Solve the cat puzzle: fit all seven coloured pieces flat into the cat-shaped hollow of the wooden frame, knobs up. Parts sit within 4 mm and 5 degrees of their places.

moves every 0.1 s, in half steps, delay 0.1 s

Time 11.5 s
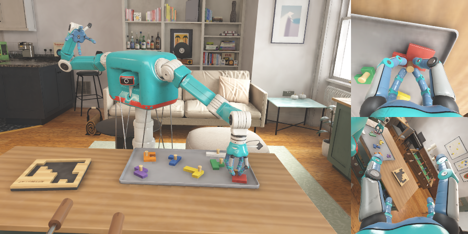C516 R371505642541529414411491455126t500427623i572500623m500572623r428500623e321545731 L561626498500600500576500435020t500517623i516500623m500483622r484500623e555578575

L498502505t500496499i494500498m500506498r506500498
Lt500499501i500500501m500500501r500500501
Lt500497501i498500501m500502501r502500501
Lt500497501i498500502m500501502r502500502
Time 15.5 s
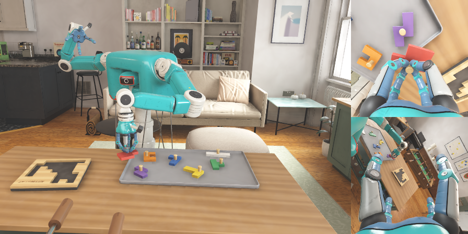C516 R371505642541530413411491455126t500427623i572500623m500572623r428500623e321544732 L445610514501600499497499400007t500510623i510500623m500490622r490500623e515567541

L375498523498528501500
L375498523498528501500
L376498525500528500500
L379500523500528500500
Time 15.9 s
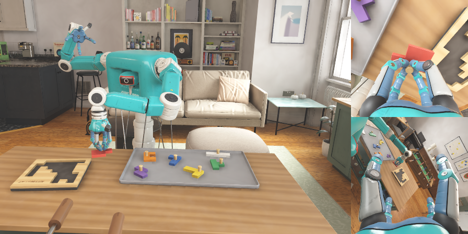C516 R371505642541530413411491455126t500427623i572500623m500572623r428500623e321544732 L418610518501600498476499403007t500510623i510500623m500490622r490500623e489568539

L384502523498526501500
L403508520498522501500
L426516517498518501500
L457524513500510500500
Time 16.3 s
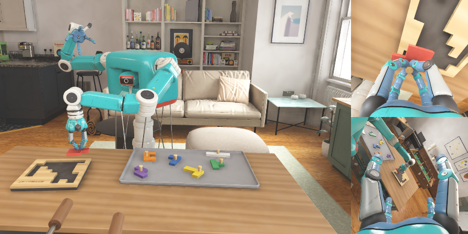C516 R371505642541530413411491455126t500427623i572500623m500572623r428500623e321544732 L396612521501600497460498409007t500510623i510500623m500490622r490500623e468565543

R500500509 L480528510500504500500
L496526506
L501524506
L503516505
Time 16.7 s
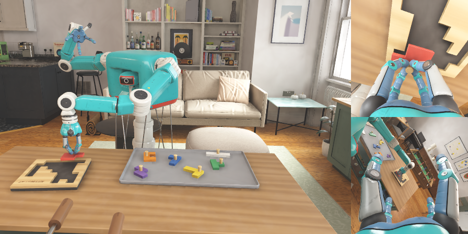C516 R371505642541530414411491455126t500427623i572500623m500572623r428500623e321544732 L393617521501600498458498409007t500510623i510500623m500490622r490500623e465567545

L503508505
L503502505
hold
hold
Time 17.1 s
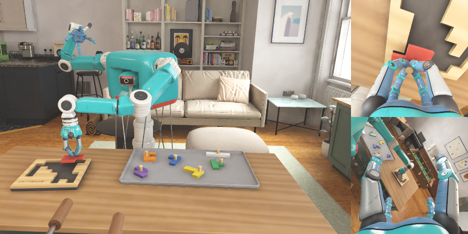C516 R371505642541529414411491455126t500427623i572500623m500572623r428500623e321544732 L393619521501600498458498409007t500510623i510500623m500490622r490500623e465567545

hold
hold
hold
hold
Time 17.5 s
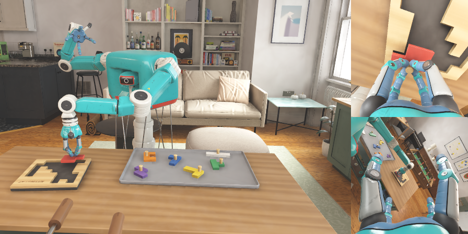C516 R371505642541529414411491455126t500427623i572500623m500572623r428500623e321544732 L393619521501600498458498409007t500510623i510500623m500490622r490500623e465567545

hold
hold
hold
L505498504
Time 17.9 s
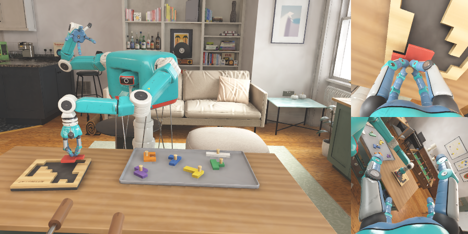C516 R371505642541529414411491455126t500427623i572500623m500572623r428500623e321545732 L393619521501600498458498409007t500510623i510500623m500490622r490500623e465567545

hold
hold
hold
hold
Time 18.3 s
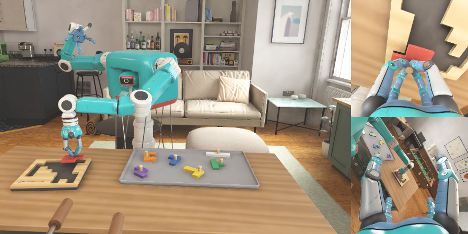C516 R371505642541529414411491455126t500427623i572500623m500572623r428500623e321545732 L394619521501600498458498409007t500510623i510500623m500490622r490500623e465567545

hold
hold
hold
hold
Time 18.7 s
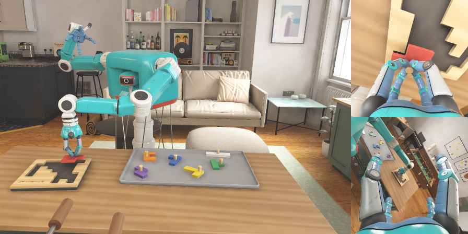C516 R371505642541529414411491455126t500427623i572500623m500572623r428500623e321544732 L394619521501600498458498409007t500510623i510500623m500490622r490500623e465567545

L501502506
L502506508498500501500t500484489m500521486
L503508510
L505510509498498501500
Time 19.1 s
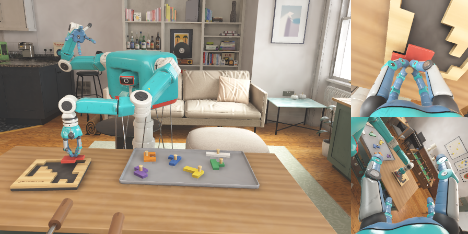C516 R371505642541529414411491455126t500427623i572500623m500572623r428500623e321544732 L394620521501600497458497409007t500510623i510500623m500490622r490500623e465568545

L504510507
L502510508
L502510508
L503510505
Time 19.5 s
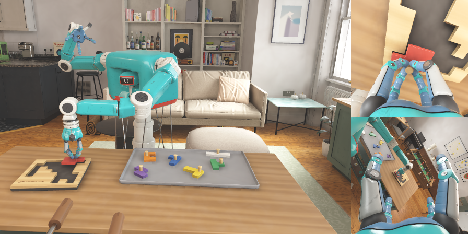C516 R371505642541529414411491455126t500427623i572500623m500572623r428500623e321544732 L394622522501600496459497409007t500510622i510500623m500490622r490500623e466569546

L505508504
L505508506498500501500
L505508506
L504506507
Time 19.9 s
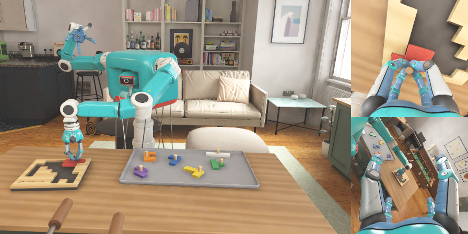C516 R371505642541530414411491455126t500427623i572500623m500572623r428500623e321544732 L394624522500600496459496409007t500510622i510500623m500490622r490500623e466570546

L504504507
hold
hold
Lt500489494i484500491m500514492r516500491
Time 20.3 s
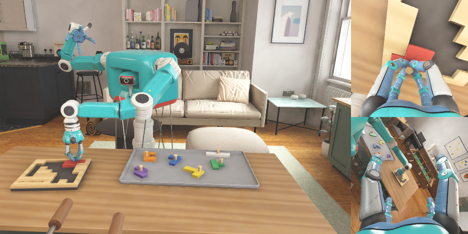C516 R371505642541529414411491455126t500427623i572500623m500572623r428500623e321544732 L394625522500600496459496409007t500510622i510500623m500490622r490500623e467571546

Lt500497498i496500498m500504498r504500498
Lt500501500i501500500m500499500r499500500
Lt500502500i502500500m500498500r498500500
Lt500503500i503500500m500497500r497500500
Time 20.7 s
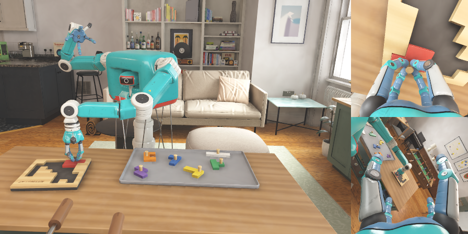C516 R371505642541529414411491455126t500427623i572500623m500572623r428500623e321545732 L394625522500600496459496409011t500512623i512500623m500488623r488500623e467571546

Lt500505500i505500500m500495500r494500500
Lt500507500i507500500m500493500r492500500
Lr491500500
Lt500503500r492500500
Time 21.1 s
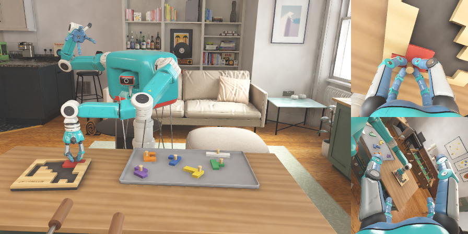C516 R371505642541529414411491455126t500427623i572500623m500572623r428500623e321545732 L394625522500600496459496409023t500519623i518500623m500482622r482500623e467571546

Lr497500500
Lr500500501
Lr502500500
hold
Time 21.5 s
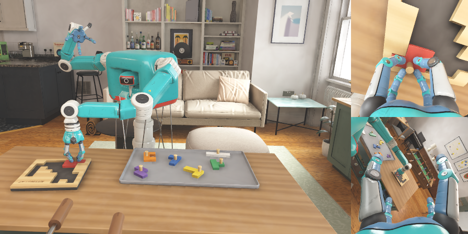C516 R371505642541529414411491455126t500427623i572500623m500572623r428500623e321544732 L394625522500600496459496409025t500520623i520500623m500481623r479500623e467571546

Lr502500500
Lr501500500
L503496505t500502500i502500500m500498500r499500500
L503484505r498500500
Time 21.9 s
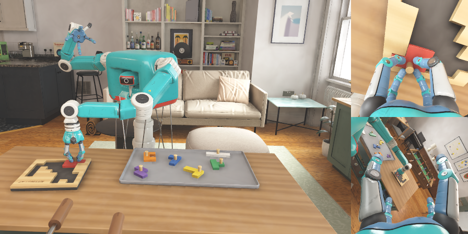C516 R371505642541529414411491455126t500427623i572500623m500572623r428500623e321544732 L394625522500600496459496409026t500520623i520500623m500480623r480500623e467571546

L503464505
L501432506r499500500
L502402504e472458494
L508386503496500502500
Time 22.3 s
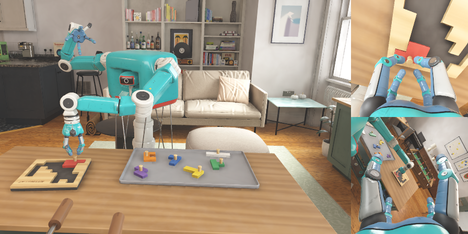C516 R371505642541529414411491455126t500427623i572500623m500572623r428500623e321545732 L394611522500600495459496409029t500522623i522500623m500479623r479500623e467565543

L521388503490500507500
L543408496477500516500e548458471
L564438494467500523500e585472468
L582472490460500527500
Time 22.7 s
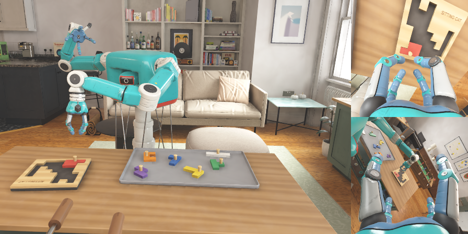C516 R371505642541529414411491455126t500427623i572500623m500572623r428500623e321545731 L403591520489597479460477411029t500522623i522500623m500479623r479500623e481558537

L590494488455502530500
L593500489454502533500
L591502490455500532500
L581502492458500528500
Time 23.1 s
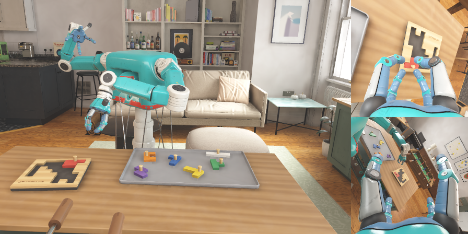C516 R371505642541529414411491455126t500427623i572500623m500572623r428500623e321545731 L422590516467580449470440426029t500522623i522500623m500479623r479500623e512559538

L566504493466500522500
L543504496479500515500
L522502500488500508500
L508502503495500503500
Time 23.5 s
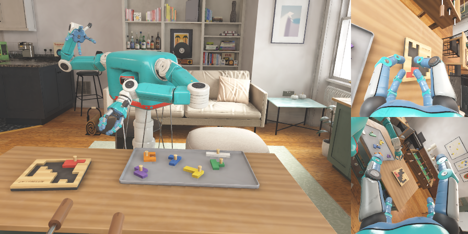C516 R371505642541529414411491455126t500427623i572500623m500572623r428500623e321545731 L432590514458565436478425438029t500522623i522500623m500479623r479500623e528557542

hold
hold
hold
hold
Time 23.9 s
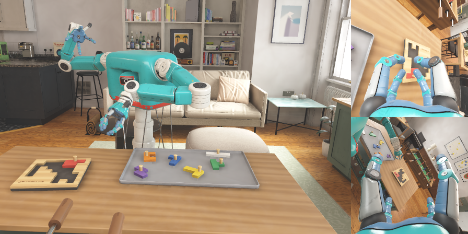C516 R371505642541529414411491455126t500427623i572500623m500572623r428500623e321545731 L432590514458564436478424439029t500522623i522500623m500479623r479500623e528557543

hold
L501502506
hold
hold
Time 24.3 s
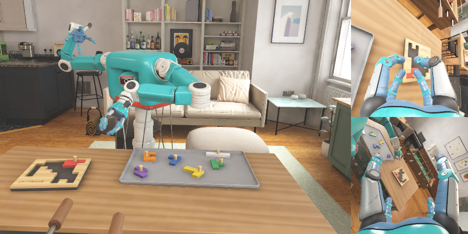C516 R371505642541529414411491455126t500427623i572500623m500572623r428500623e321545731 L432590515458564436478424439029t500522623i522500623m500479623r479500623e528557543

hold
B499500503
B497500510
B493500520
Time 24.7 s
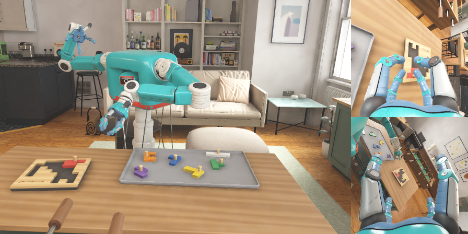C516 R371505642541529414411492455126t500427623i572500623m500572623r428500623e321545731 L433590515458564436478424439029t500522623i522500623m500479623r479500623e529557543

L503500505 B490500533
L505500506 B488500544
R501500506 B486499554
B483499562
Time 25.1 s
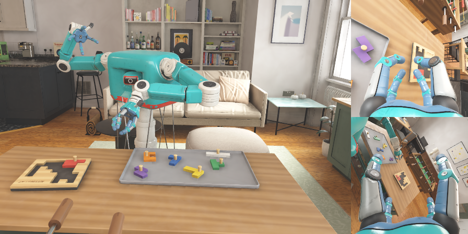C516 R378505638549530418416492447126t500427623i572500623m500572623r428500623e319544723 L451590518464564432484424437029t500522623i522500623m500479623r479500623e544557555

L503500505 B481499570
L503500505 B480498578
B478497585
L501502502 B476497587
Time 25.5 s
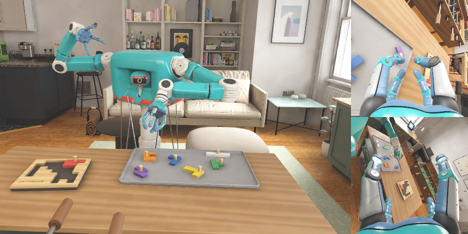C516 R391505632564529429428491431126t500427623i572500623m500572623r428500623e317544701 L487589528479564426497424435029t500522623i522500623m500479623r479500623e571557582

B474500581
R499506467 B473503581
R497512454 B474500589
B474499588
